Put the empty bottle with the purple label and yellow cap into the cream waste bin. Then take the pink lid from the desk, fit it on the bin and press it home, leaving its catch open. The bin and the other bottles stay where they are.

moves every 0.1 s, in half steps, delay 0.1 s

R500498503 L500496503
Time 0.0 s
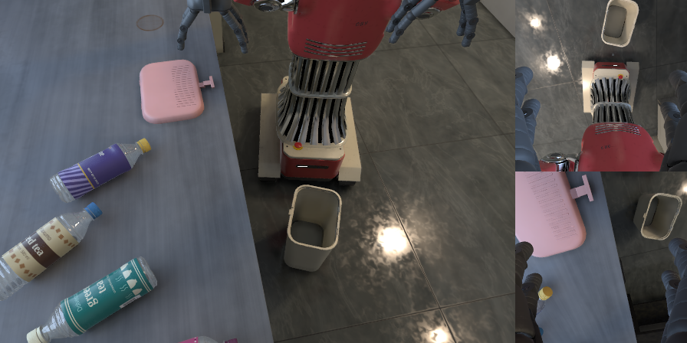C555 R481631430500600500600500497126t518426647i518574647m482574647r482426647e441610491 L594609414500600500400500503126t518574647i518426647m482426647r482574647e653582462

R499506493496502498500t500504500i500496500m500496500r500504500
R499520477490502498500t500507500i500493500m500493500r500507500
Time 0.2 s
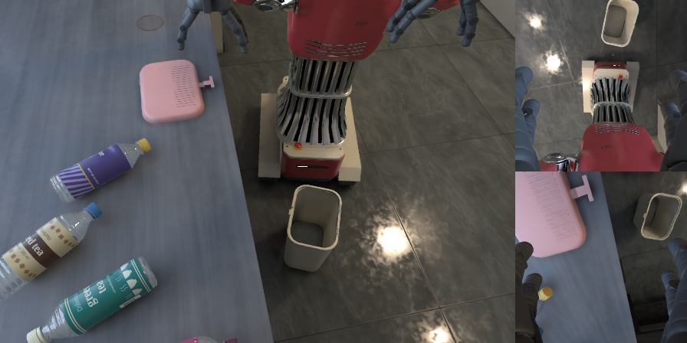C555 R481631430500600499600500497126t518426647i518574647m482574647r482426647e441610491 L594609414500600500400500503126t518574647i518426647m482426647r482574647e653582462

R491538455486506496500t500510500i500490500m500490500r500510500e490532488
R483556433483510496500t500510500i500490500m500490500r500510500
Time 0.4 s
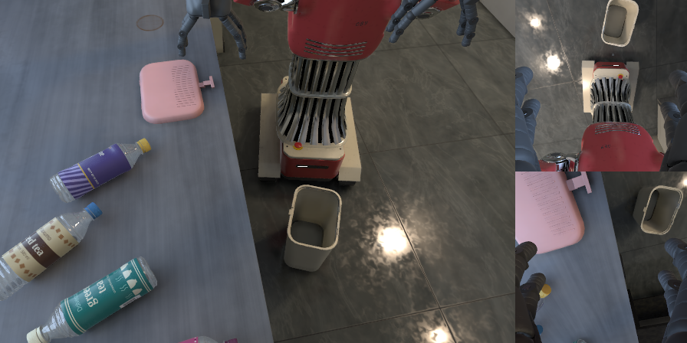C555 R481634426501600495600499496121t518431647i518568647m482568647r482432647e440611491 L594609414500600500400500503126t518574647i518426647m482426647r482574647e653582462

R465564422482514500500t500509500i500489500m500489500r500511500 L500498500
R447558419480520504500t500507500i500496500m500496500r500504500
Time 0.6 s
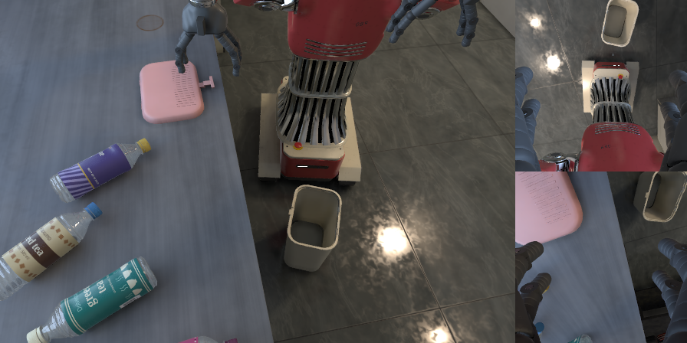C555 R478641418502599489600497492108t518438647i518562647m482562647r482438647e439615489 L594609414500600500400500503126t518574647i518426647m482426647r482574647e652582462

R429546423478528508500t500505500i500496500m500496500r500504500
R415534428478534514500t500498501i500494501m500494501r500506501
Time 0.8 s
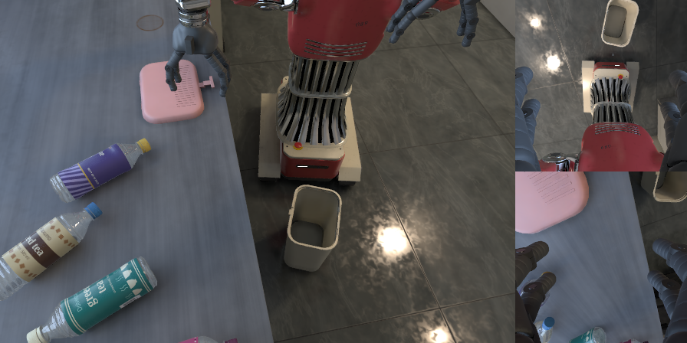C555 R471648409499598482599498483100t518442647i518558647m482558647r482442647e438619488 L594609414500600500400500503126t518574647i518426647m482426647r482574647e653582462

R406520433476544515500t500511502i500474500m500474500r500526500
R402508434476552515500t500498499i500499499m500499499r500501499e503500492
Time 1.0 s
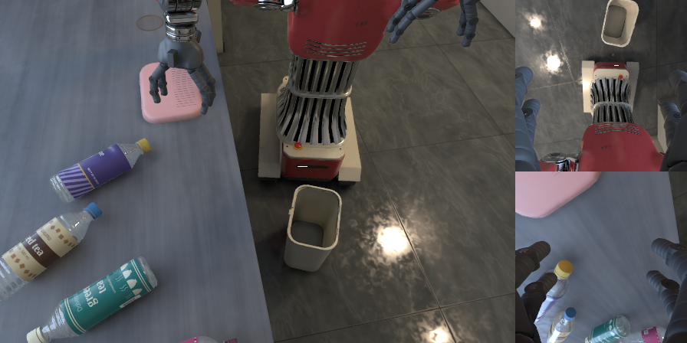C555 R461651401491596475595501470097t518442648i518555647m482555647r482445647e437621487 L594609414500600500400500503126t518574647i518426647m482426647r482574647e653582462

R412500441478552514500t500501499
R429494448481548511500t500496498i500513499m500513499r500487499
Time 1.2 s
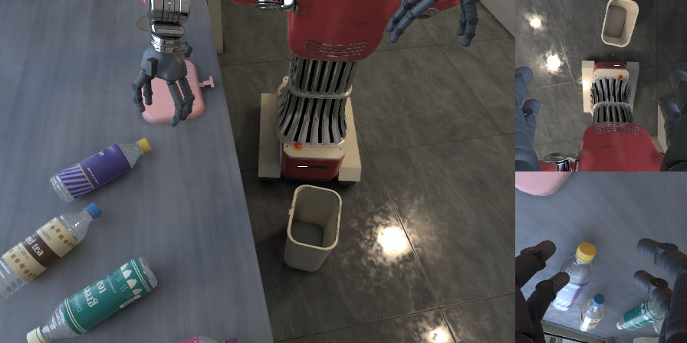C555 R450652393480593470587502451083t518446648i518546648m482546648r482454648e438621486 L594609414500600500400500503126t518574647i518426647m482426647r482574647e653582462

R446496459485538507500
R461496470490528503500
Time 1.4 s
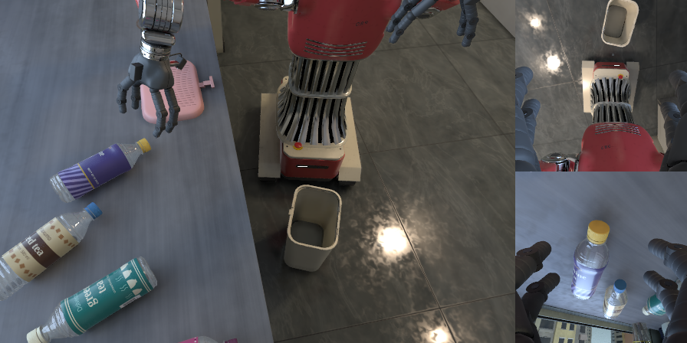C555 R443652388472591468578502437094t518444647i518555647m482555647r482445647e439620484 L594609413500600500400500503126t518574647i518426647m482426647r482574647e653582462

R477494483494518502500
hold
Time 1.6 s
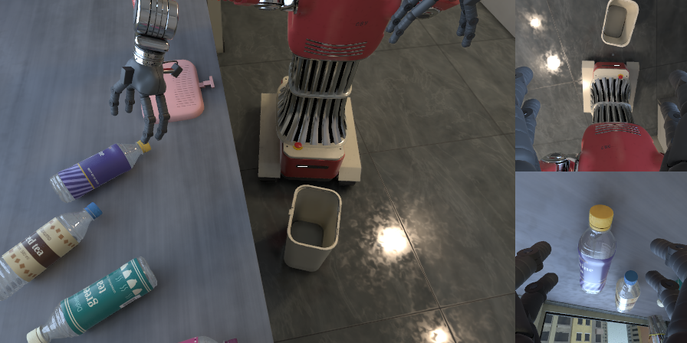C555 R439652385469589468571500430095t518444646i518556647m482556647r482444647e441620481 L594609413500600500400500503126t518574647i518426647m482426647r482574647e653582462

hold
hold
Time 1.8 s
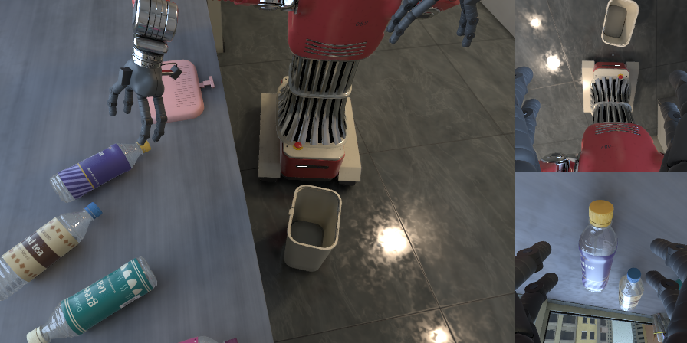C555 R439652384468589468570500429096t518444646i518556647m482556647r482444647e441620480 L594609414500600500400500503126t518574647i518426647m482426647r482574647e653582462

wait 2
R500494503
R500492503
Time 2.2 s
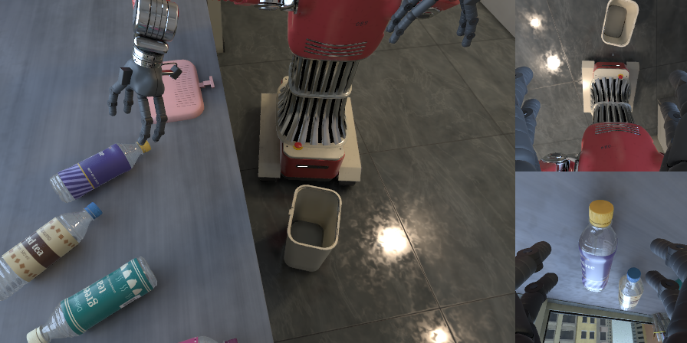C555 R439652384468589468570500429096t518444646i518556647m482556647r482444647e441620480 L594609413500600500400500503126t518574647i518426647m482426647r482574647e653582462

hold
hold
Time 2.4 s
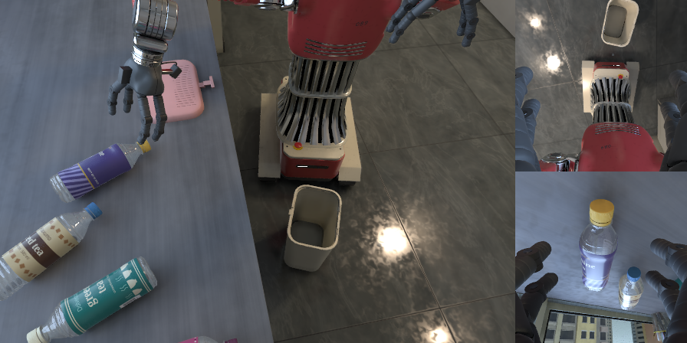C555 R439651384468589468570500429096t518444646i518556647m482556647r482444647e441620481 L594609414500600500400500503126t518574647i518426647m482426647r482574647e653582462

R498498501498500501500t500502500
R493504498495500504500t500508500i500497500m500497500r500503500
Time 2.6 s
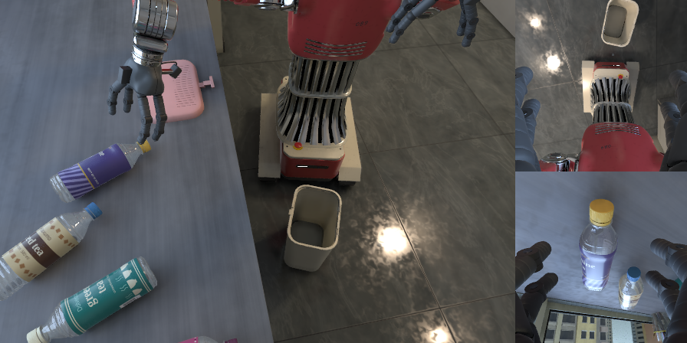C555 R439651384467589468570500429095t518444646i518556647m482556647r482444647e441620481 L594609413500600500400500503126t518574647i518426647m482426647r482574647e653582462

R485512495492500506500t500508500i500493500m500493500r500507500
R474526488489502512500t500504500i500495500m500495500r500505500
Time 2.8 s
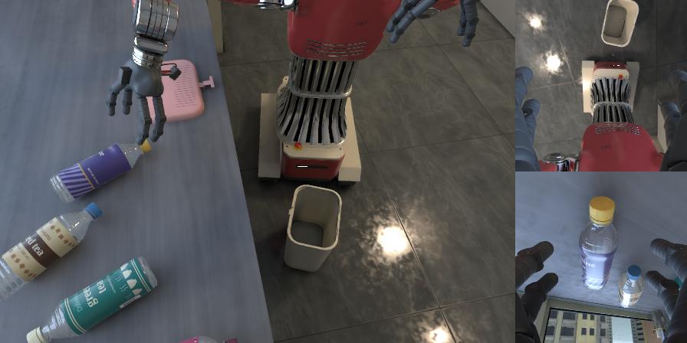C555 R438652384466588466570500429090t518449646i518555647m482555647r482445647e441620481 L594609414500600500400500503126t518574647i518426647m482426647r482574647e653582462

R468538480486502515500i500495500m500495500r500505500
R466548476485504516500i500495500m500495500r500505500
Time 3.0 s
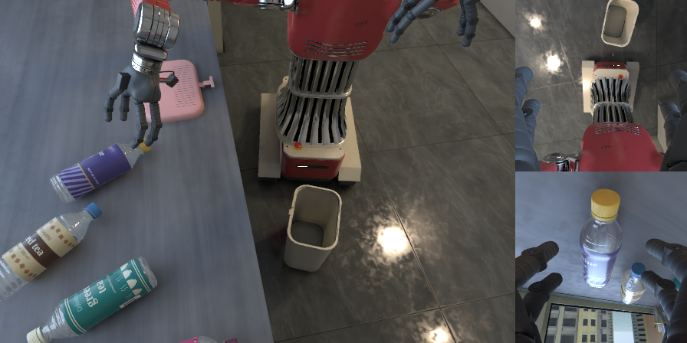C555 R435656382461584463570501428083t518451646i518551647m482551647r482449647e440622482 L594609414500600500400500503126t518574647i518426647m482426647r482574647e653582462

R466552476484506519500e493522501
R475548477484508519500t500502500e499512496
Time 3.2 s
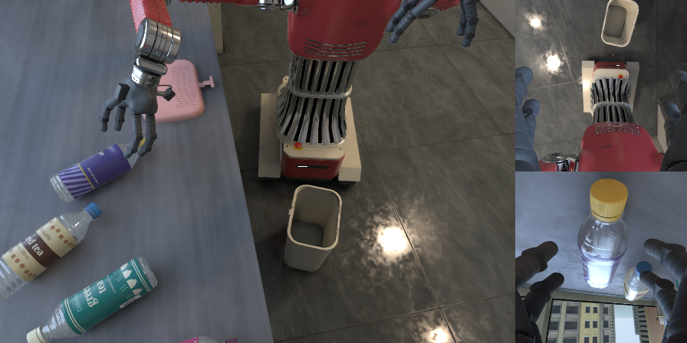C555 R431662379456580459568501427081t518451647i518548647m482548647r482452647e438625482 L594609413500600500400500503126t518574647i518426647m482426647r482574647e653582462

R482540479483510517500t500501500i500499500m500499500r500501500e499514496
R487530485486508512500t500503500i500494500m500494500r500506500e499516493
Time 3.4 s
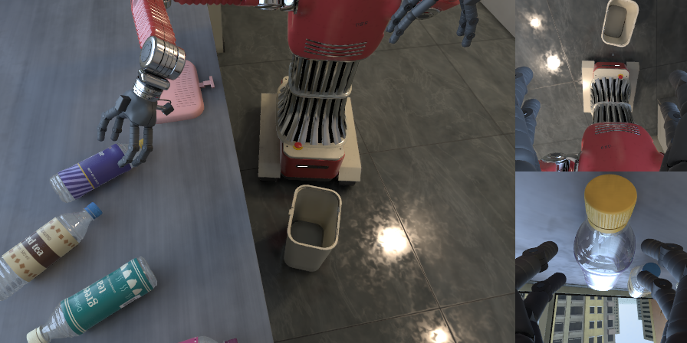C555 R428667376449574456566501425079t518451646i518547647m482547647r482453647e438626482 L594609413500600500400500503126t518574647i518426647m482426647r482574647e653582462

R491522492491506508500t500500501i500499500m500499500r500501500e499516493
R497510497t500501500i500499500m500499500r500501500e499512496
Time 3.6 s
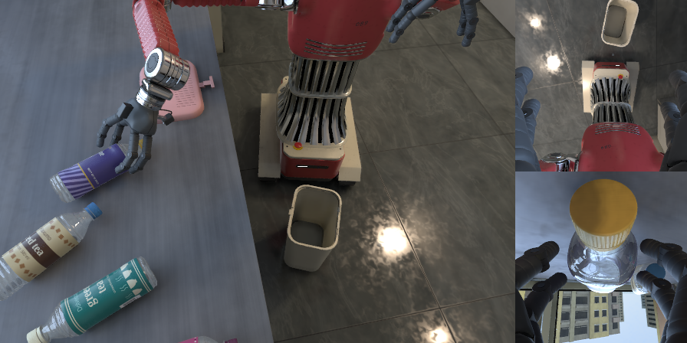C555 R426670374445570454564500423076t518453647i518544647m482544647r482456647e438628481 L594609414500600500400500503126t518574647i518426647m482426647r482574647e653582462

Rt500501500i500502500m500502500r500498500
hold
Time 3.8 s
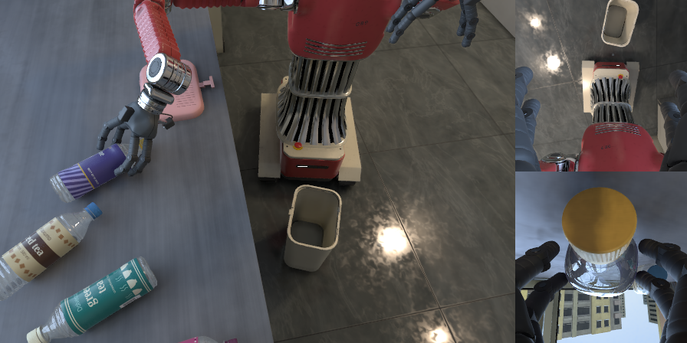C555 R426671374443568454563500422076t518453647i518544647m482544647r482456647e438629480 L594609413500600500400500503126t518574647i518426647m482426647r482574647e653582462

Ri500498500m500498500r500502500
Rt500504500i500495500m500495500r500505500
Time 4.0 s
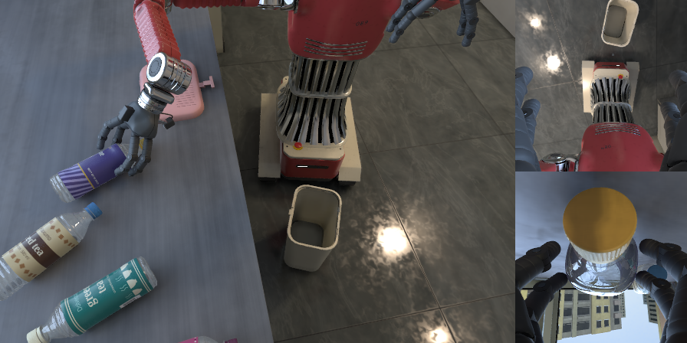C555 R426671374444568454563500422076t518454647i518545647m482545647r482455647e438630480 L594609414500600500400500503126t518574647i518426647m482426647r482574647e653581462

Rt500505500
Rt500505500i500495500m500495500r500505500
